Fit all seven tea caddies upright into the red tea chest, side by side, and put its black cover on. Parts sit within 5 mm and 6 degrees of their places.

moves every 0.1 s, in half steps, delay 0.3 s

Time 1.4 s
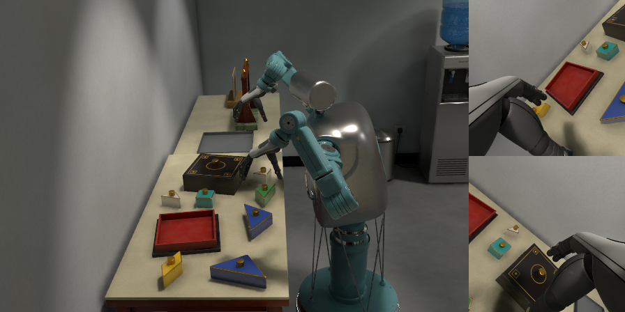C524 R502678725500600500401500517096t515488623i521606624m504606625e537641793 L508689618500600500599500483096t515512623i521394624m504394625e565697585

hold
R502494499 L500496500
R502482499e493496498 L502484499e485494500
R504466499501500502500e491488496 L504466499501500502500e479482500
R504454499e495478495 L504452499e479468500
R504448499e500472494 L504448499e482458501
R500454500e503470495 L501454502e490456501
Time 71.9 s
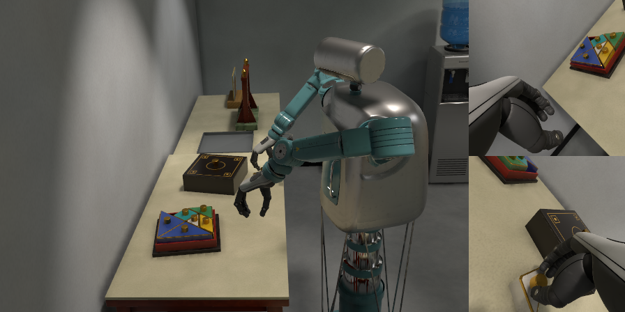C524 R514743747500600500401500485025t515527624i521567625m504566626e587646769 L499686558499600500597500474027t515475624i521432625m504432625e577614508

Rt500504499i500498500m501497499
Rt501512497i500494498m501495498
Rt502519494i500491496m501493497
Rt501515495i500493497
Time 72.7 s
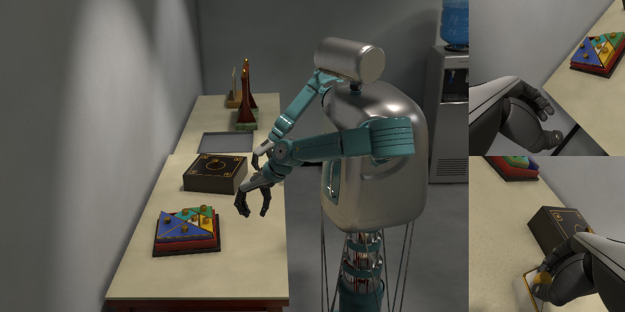C524 R514745747500600500401500485017t515530624i522562625m504562625e586647769 L499686558499600500597500474027t515475624i521432625m504432625e577614508

R500476500
R496448495e520474497
R486420487500502500500e526462495
R467410472500504500500t501514496i500492497m500493497e507472496
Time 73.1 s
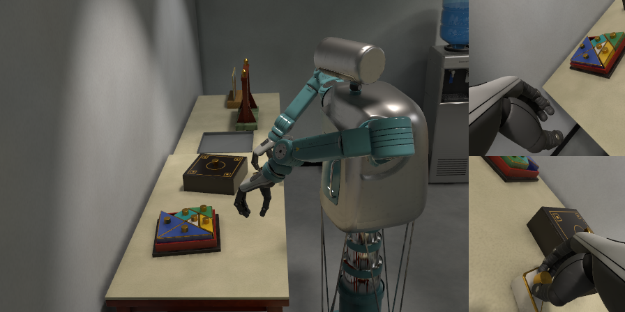C524 R514744747500600500401500485017t515530624i521562625m504562626e587647769 L499686558500600500597500474027t515475624i521432625m504432625e577614508

R445420451500506500500t501516495i499490497
R425444432498508501500t501518494i499489496m501492496
R412472421498508501500t501519494m501492497
R406490416500510500500
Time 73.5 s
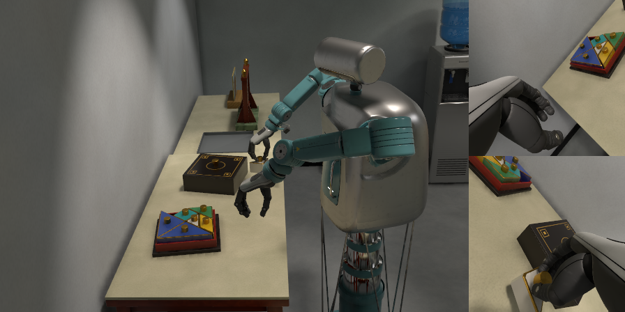C524 R507726741500600501401500487017t515530624i521562625m504562626e589641768 L500686558499600500597501474027t515475624i521432625m504432625e577614508

R404498417500510500500
R404498417501510502500
R406500416501510502500
R406500414501510502500
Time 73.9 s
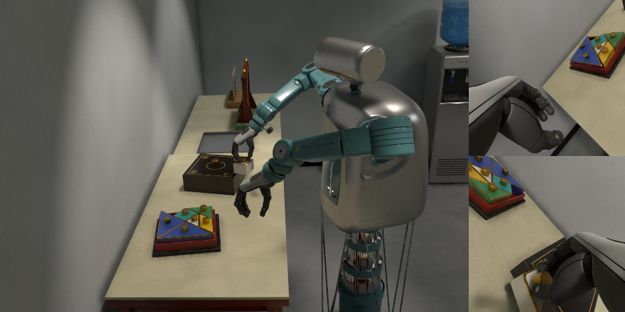C524 R489723724501600500400501494017t515530624i521562625m504562626e567651768 L499686558500600500597500475027t515475624i521432625m504432625e577614508

R406502414501510502500
R406502414500510500500e390526431
R406504416500510500500e398520423
R406506416501508502500e406518414
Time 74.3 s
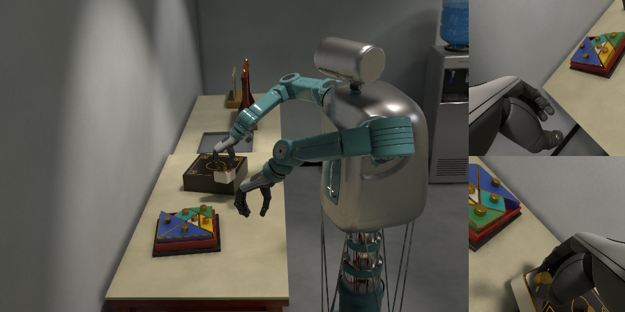C524 R469723706500600500400500502017t515530624i521562625m504562626e542660759 L499686558499600500597500475027t515475624i521432625m504432625e577614508

R408508416501508502500
R406506416501510502500
R406506416501510502500
R411506419501508502500
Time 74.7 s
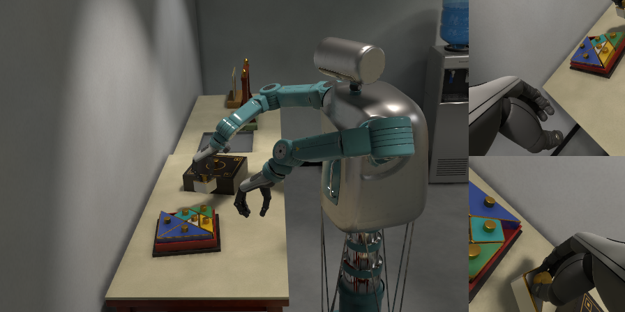C524 R451724690501600500400501508017t515530624i521562625m504562626e526663745 L499686558499600500597500475027t515475624i521432625m504432625e577614508

R416506424501508502500
R433504440501506502500
R456502460501504502500
R474502480
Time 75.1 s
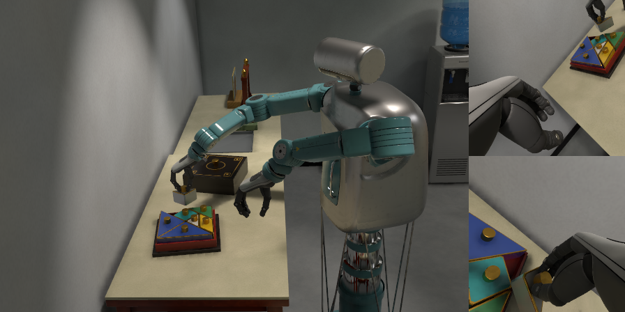C524 R430726671501600500401501516017t515530624i521562625m504562626e509666715 L499686558499600500597500475027t515475624i521432625m504432625e577614508

hold
hold
hold
hold
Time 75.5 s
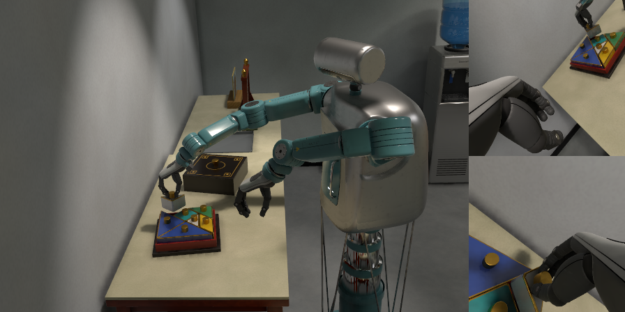C524 R424726665501600500402501518017t515530624i521562625m504562626e506666703 L499686558499600500597500474027t515475624i521432625m504432625e577614508

R499508502501500502500
R499516504501500504500
R499532502
R498542501
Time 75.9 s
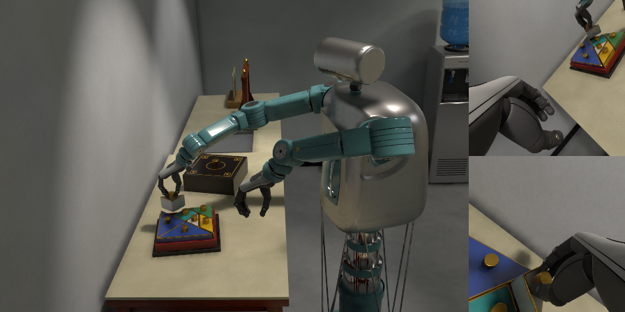C524 R424727665500600500402500517017t515530624i521562625m504562626e506666704 L499686558499600500597500474027t515475624i521432625m504432625e577614508

R500548500
R500548500
R500538500
R500526500t501515496i500492498m500494498
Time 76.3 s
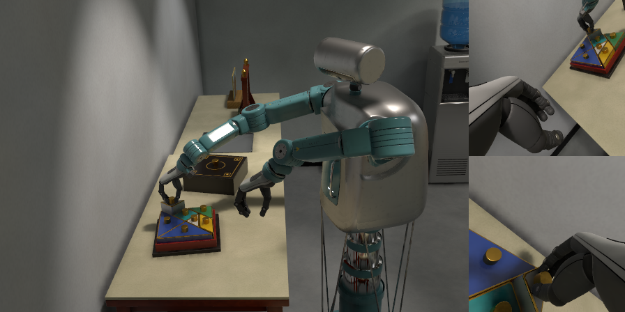C524 R423735666499600501402499517017t515530624i521562625m504562626e507670701 L499686558499600500597500474027t515475624i521432625m504432625e577615508

R500516500t500505499i500497499m500498499
R499508498t500499500i500501500m500501500
R500504500t500499500m500501500
R501502502502500499500t500498500i500502500m500502500
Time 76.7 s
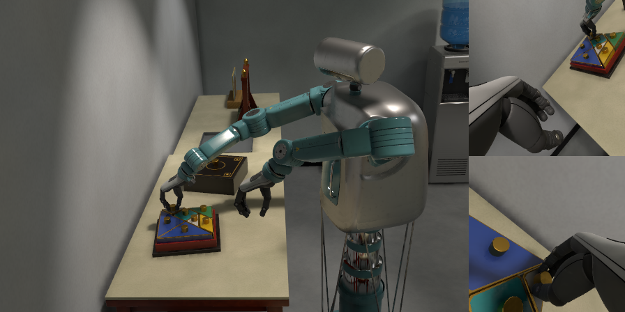C524 R423741666499600501402499517018t515530624i521562625m504562626e508673699 L499686558499600500597500474027t515475624i521432625m504432625e577615508

Rt500498500i500502500m500502500
R500500500t500497500i500504500m500504500
Ri500502500m500503500
Rt500499500i500502500m500503500
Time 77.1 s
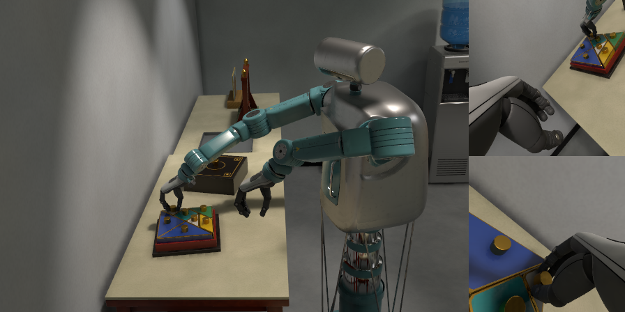C524 R423742666499600501402499517022t515527624i521564625m504565626e508673698 L499686558499600500597500474027t515475624i521432625m504432625e577614508

Ri500501500m500502499
R500490500t500496500i500505500m500505499
R500474500498500499500t500491500i500510500m500509499
R502452508m500508500
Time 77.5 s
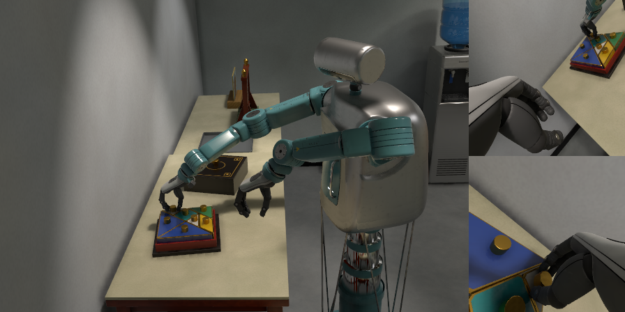C524 R423742666499600501402499517027t515525624i521567625m504568626e508673698 L499686558499600500597500474027t515475624i521432625m504432625e577615508

R507434519498500499500
R518438541
R529462569
R541486595
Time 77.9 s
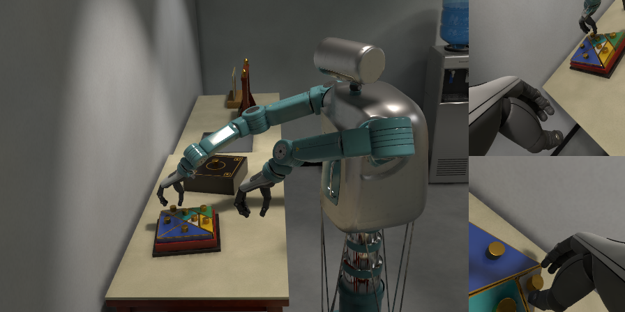C524 R424733667499600500402499517044t515517624i521577625m504577625e507669704 L499686557499600500597500474027t515475624i521432625m504432625e577615508

R547496609
R551500617499502498500
R551502617
R551502617
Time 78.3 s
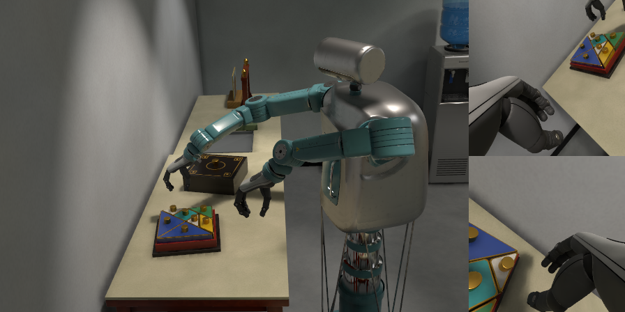C524 R432728686499600500402499517046t515517624i521577625m504577625e513665726 L499686558499600500597500474027t515475624i521432625m504432625e577615508

R551502617
R551500617500502500500
R551500617
R551500617
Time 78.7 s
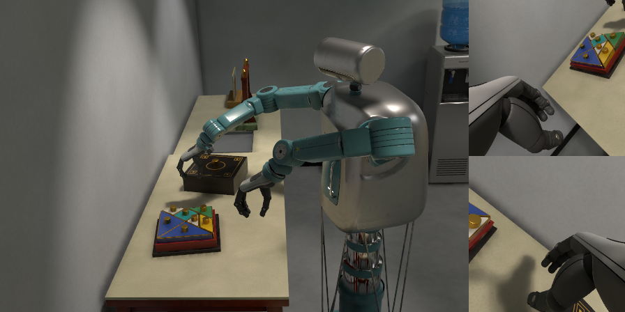C524 R442728710500600500402500518046t515517624i521577625m504577625e526663746 L499686558499600500597501474027t515475624i521432625m504432625e577615508

R551500617499502498500
R550500613
R546502606
R536500585
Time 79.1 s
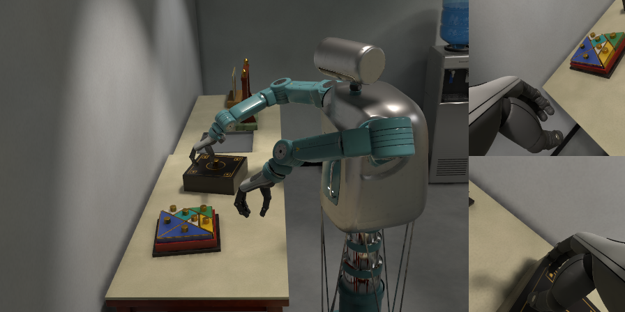C524 R453728735500600500402500519046t515517624i521577625m504577625e542659758 L499686558499600500597501474027t515475624i521432625m504432625e577615508

R524500558
R513500532
R506502513500502500500
hold
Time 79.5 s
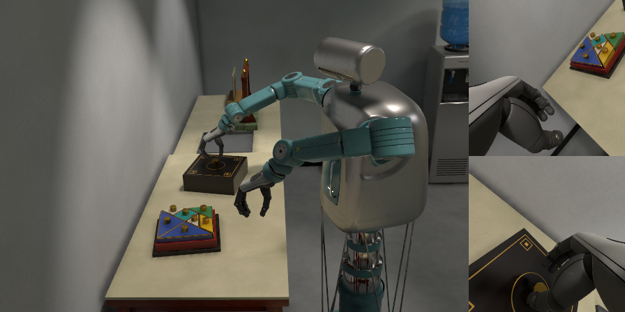C524 R461728753500600500402500520046t515517624i521577625m504577625e552656764 L499686558499600500597501474027t515475624i521432625m504432625e577615508

R499500498
hold
hold
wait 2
R498500499
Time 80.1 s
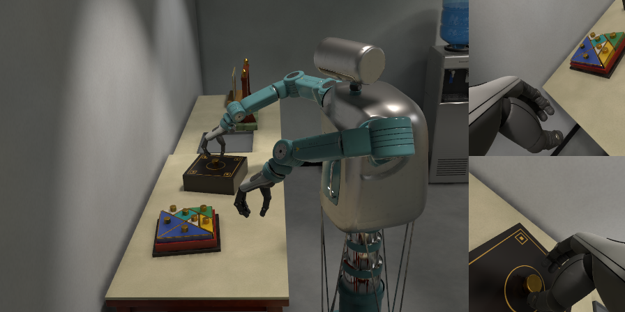C524 R461728755500600500402500521046t515517624i521577625m504577625e553656764 L499686558499600500597500474027t515475624i521432625m504432625e577615508

hold
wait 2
R500516500
R500534500t500503500i500498500m500497500
R501544502t500506500i500496500m500495500
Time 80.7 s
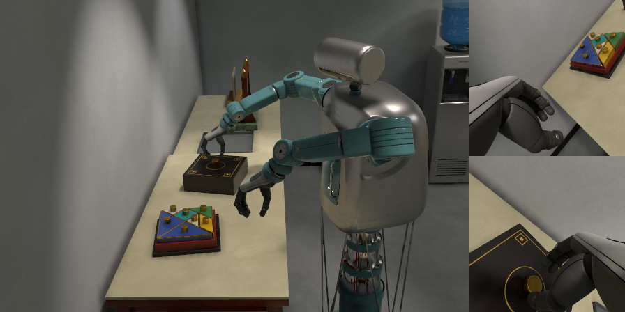C524 R461728755500600500402500521046t515517624i521577625m504577625e553656764 L499686558499600500597500474027t515475624i521432625m504432625e577615508

R501542502i500496500
R502532499t500505500i500496500m500495500
R502522499t500504500i500496500m500495500
R500510500t500504500i500496500m500495500
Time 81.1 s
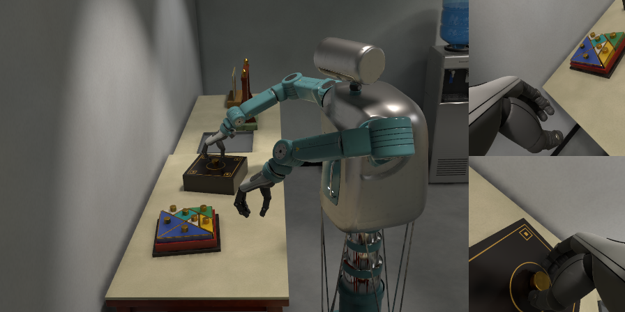C524 R461735755500600500402500521039t515520624i521574625m504574625e551658763 L499686558499600500597500474027t515475624i521432625m504432625e577615508

Rt500504500i500496500m500495500
Rt500505500i500496500m500495500
Rt500505500i500496500m500495500
Rt500505500i500496500m500495500
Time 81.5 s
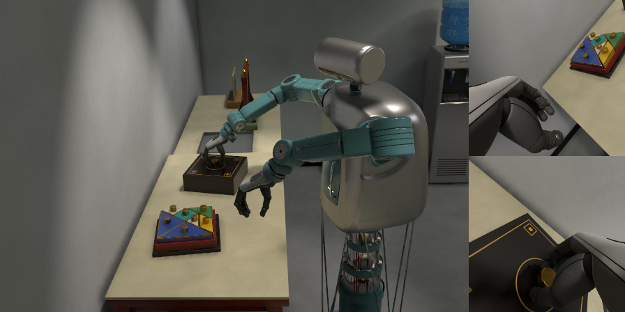C524 R461738755500600500402500521030t515524625i521570625m504568625e550660763 L500686558499600500597501474027t515475624i521432625m504432625e577614508

Rt500506500i500496500m500495500
Rt500501499i500496500m501500500
Rt500501499i500496500
Rt500506499i500499500m500498499
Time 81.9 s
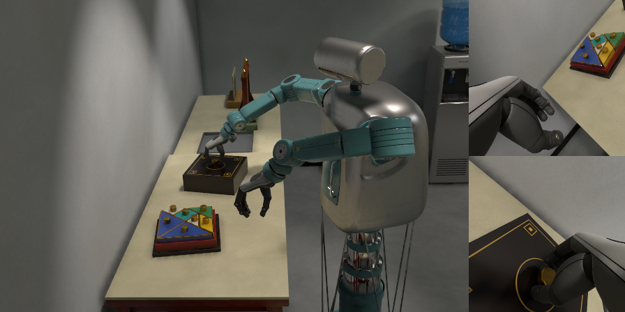C524 R461738755500600500402500521021t515527625i521564625m504562626e550660763 L500686558499600500597501474027t515475624i521432625m504432625e577615508

Rt501514497i500496498m500494498
Rt502521494i499491496m500492497
Rt502523493i499489496m500492497
Rt502521493
hold
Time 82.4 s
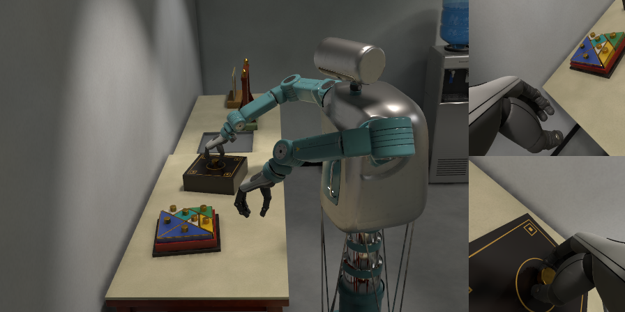C524 R461738754500600500402500521017t515530624i521561624m504562625e550660763 L500686557499600500597501474027t515475624i521432625m504432625e577615508

Rm501492497
R498492501t502520494
R499476498
R496444487501498502500
R492412465501496502500
R485396438500494500500
R480406414500492500500
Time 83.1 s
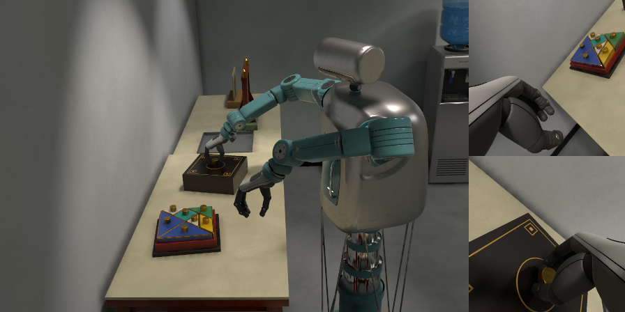C524 R461736754500600500402500520016t516531624i521562625m504562626e551658763 L499686558500600500597500474027t515475624i521432625m504432625e577615508

R476432399500490500500
R474464393500490500500e452500478
R474484393500492500500e446506471
R477494394500492500500t500519494m500491496e443508466
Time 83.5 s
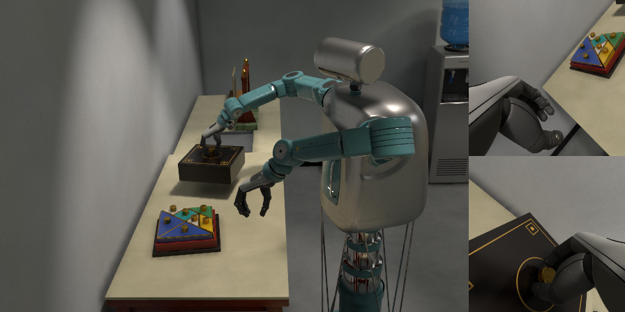C524 R459718743500600500401500517016t516531624i521562625m504562626e550656763 L499686558499600500597500474027t515475624i521432625m504432625e577614508

R479498394500490500500e442510462
R477498394500488500500e440512456
R474496393500490500500e441510452
R476496392498490501500
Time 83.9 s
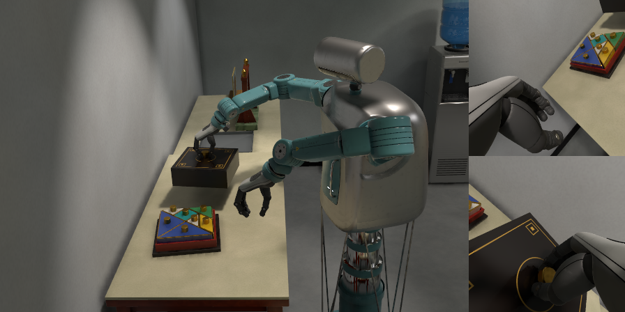C524 R454714720500600500401500510016t516531624i521562625m504562626e540657757 L499686558499600500597500474027t515475624i521432625m504432625e577614508

R477498394500490500500
R477496396500490500500
R477496394501490502500
R476496392501490502500
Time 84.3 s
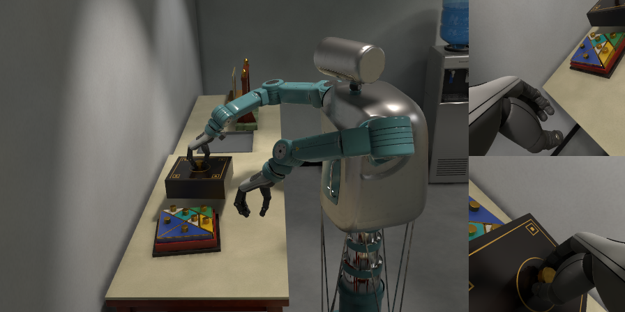C524 R449714698500600500400500502016t516531624i521562625m503562625e527659747 L499686558500600500597500474027t515475624i521432625m504432625e577614508

R476496392500490500500
R477496394500490500500
R478498398498492501500
R479496402499492502500
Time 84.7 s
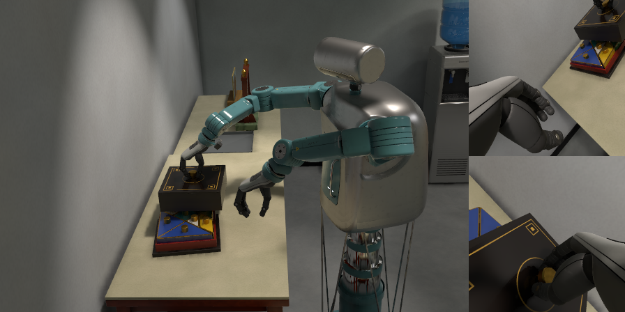C524 R443714673500600500400500494016t516531624i521562625m503562625e514661728 L499686558500600500597500474027t515475624i521432625m504432625e577614508

R483496417501492502500
R488496441t499518494
R493496467500496500500
hold
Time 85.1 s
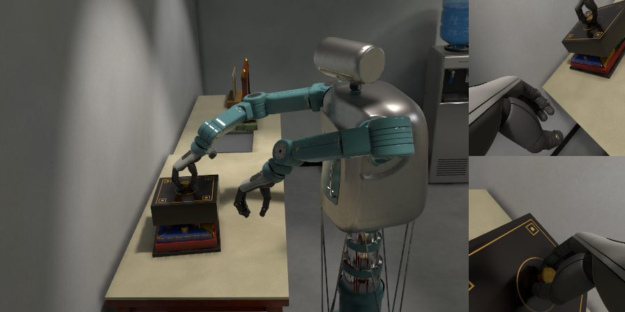C524 R439714651500600500401500488016t516531624i521562625m503562625e507662711 L499686558500600500597500475027t515475624i521432625m504432625e577614508

hold
hold
hold
hold
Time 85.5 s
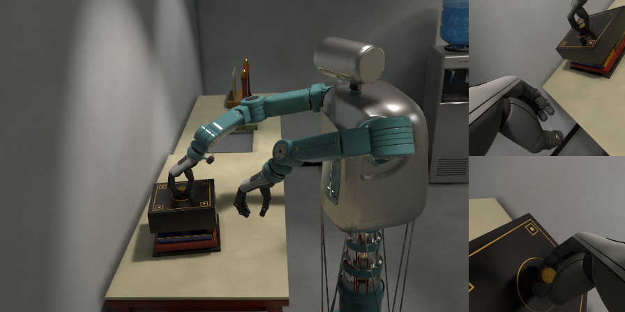C524 R438714645500600500401500486016t515531624i521562625m503562625e506662707 L499686558500600500597500474027t515475624i521432625m504432625e577614508

hold
hold
hold
R502496501
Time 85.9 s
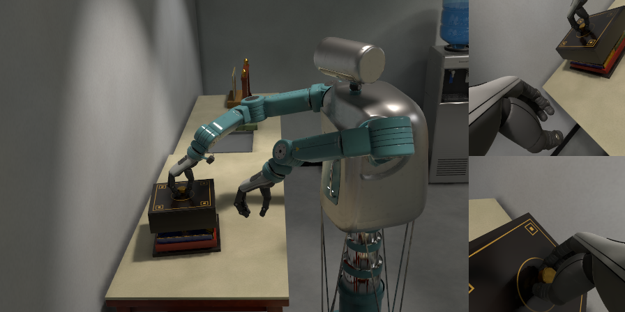C524 R438714645500600500401500486016t515531624i521562625m503562625e506662707 L499686558500600500597500474027t515475624i521432625m504432625e577614508

hold
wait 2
R501504498
R501514496502500501500
R501528498
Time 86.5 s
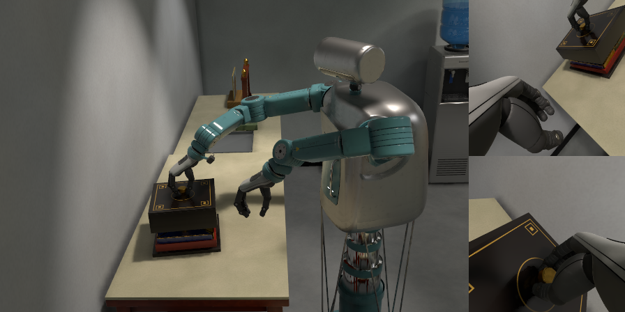C524 R438714646500600500401500486016t515531624i521562625m503562625e506662708 L499686558500600500597500474027t515475624i521432625m504432625e577614508

R500538500
R500546500
R500546500
R502546499
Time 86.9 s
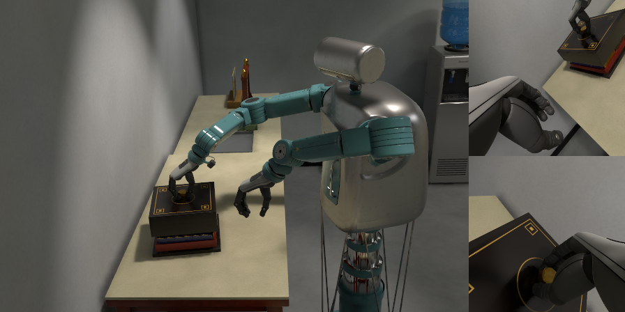C524 R438720645500600501401500486016t515531624i521562625m503562625e507664707 L499686558500600500597500474027t515475624i521432625m504432625e577614508

R502544499
R500534500
R500524500t500514496i500492497m501492497
R500512500t500505499i500497499m500497499
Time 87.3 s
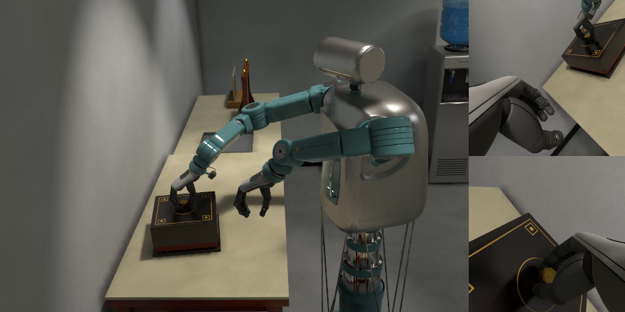C524 R438729645500600501401500486016t515531624i521562625m503562625e507668705 L499686558500600500597500474027t515475624i521432625m504432625e577614508

R502506499t500499500i500501500m500501500
R500500500t500499500i500501500
Rt500499500i500502500m500502500
Rt500498500i500502500m500502500
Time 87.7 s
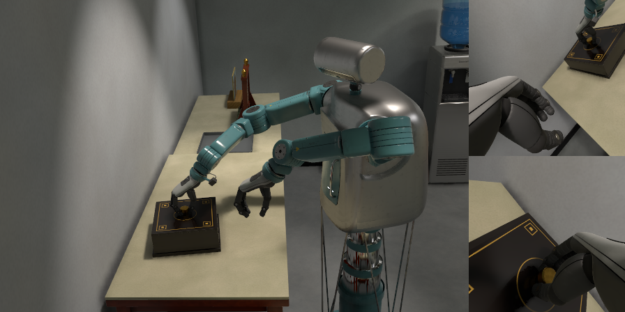C524 R438734645499600501401500486019t515529624i521563625m503563626e508671704 L499686558499600500597500474027t515475624i521432625m504432625e577614508

Rt500495500i500506500m500507500
Rt500488499i500512500m500512499
Rt500489500i500510501m501510500
Rt500494500m501506500
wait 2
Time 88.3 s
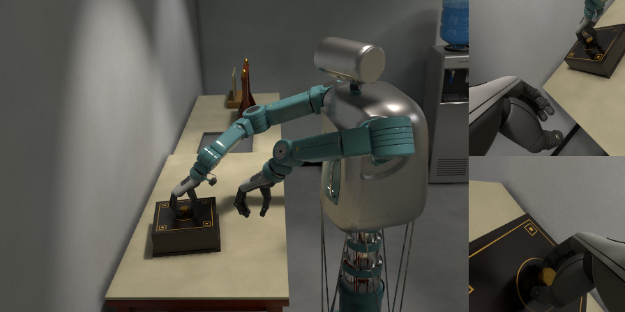C524 R438734645499600501401500486032t515523624i521570625m503570625e508671704 L499686558499600500597500474027t515475624i521432625m504432625e577614508

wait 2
R500486500t500495500i500505500m500505500
R502470499498500499500t500490500i500511499m500510500
R507444502t500485500i500515500m500515500
R517424508t500484500i500515500m500515500
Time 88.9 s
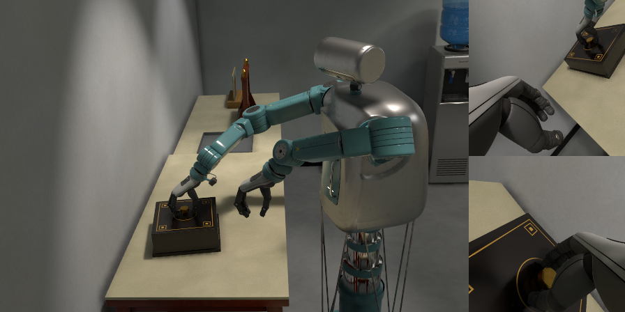C524 R438734645500600501401500486044t515517624i521576626m504576625e508671704 L499686558499600500597500474027t515475624i521432625m504432625e577614508

R537410513
R559410519
R582428527
R596448531
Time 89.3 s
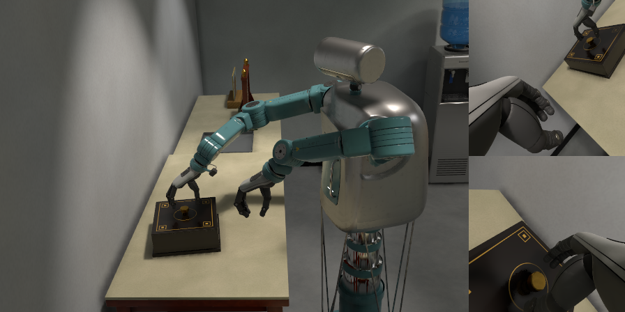C524 R440721646500600500401500486078t515501625i521594626m504593626e507664711 L499686558499600500597500474027t515475624i521432625m504432625e577614508

R593474530
R580490528
R557500519
R536502511
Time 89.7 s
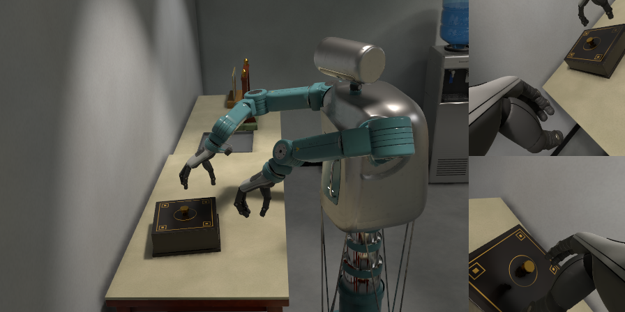C524 R455708651499600500401499486084t515497624i521596626m504596626e510659722 L499686558499600500597500474027t515475624i521432625m504432625e577614508

R518502505
hold
hold
hold
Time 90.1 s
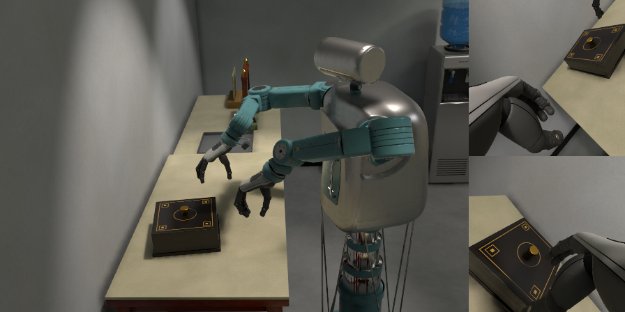C524 R469707655499600500401499486084t515497624i521596626m504596626e514659730 L499686558499600500597500474027t515475624i521432625m504432625e577614508

hold
hold
hold
hold
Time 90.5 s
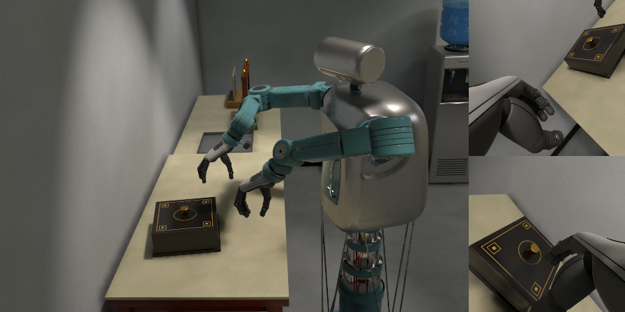C524 R469707656500600500401500486084t515497624i521596626m504596626e514659730 L499686558499600500597500474027t515475624i521432625m504432625e577614508

hold
hold
hold
hold
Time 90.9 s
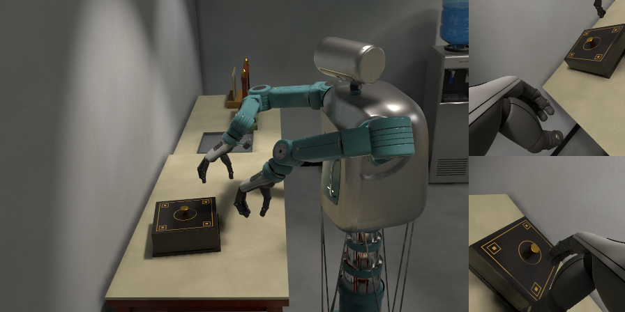C524 R469707656500600500401500486084t515497624i521596626m504596626e514659730 L499686558499600500597500474027t515475624i521432625m504432625e577614508

done
